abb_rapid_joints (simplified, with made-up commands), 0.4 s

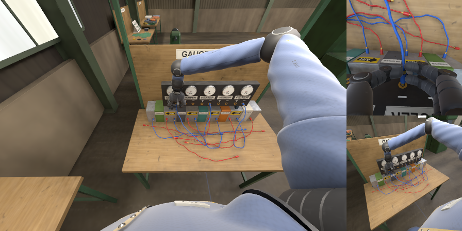R joints 99 30 -114 101 -66 -6 77, 815 -134 232, 18 -1 -98, 12 99 1, 2, tips 0 -14 160, 15 9 160, -15 13 161. Torso joints 917. Base. Camera 138 -17 882, 67 -9 -74, -14 -99 0
MoveAbsJ [99.2,29.9,-114.4,100.6,-66.2,-6.1,76.9], v10, fine, tool0;
g_MoveTo 2.5;
Set_thumb [0.0,-13.7,159.7];
Set_index [15.2,9.4,159.8];
Set_middle [-15.2,13.1,160.9];
Set_torso [917.5];
Set_base [0.0,0.0,0.0];

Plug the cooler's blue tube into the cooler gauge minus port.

MoveAbsJ [99.2,29.9,-114.4,100.0,-66.2,-5.9,76.5], v10, fine, tool0;
g_MoveTo 0.0;
Set_thumb [0.0,-3.2,153.3];
Set_index [15.2,3.7,156.7];
Set_middle [-15.2,3.1,156.6];
